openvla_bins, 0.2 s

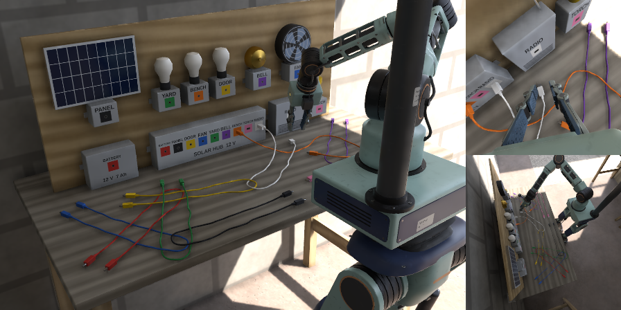R 219 -106 1639, -5 60 80, 99 -8 13, 32. Base. Camera 684, -3 -90 -43

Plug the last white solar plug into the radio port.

121 144 132 119 124 123 59 128 128 128
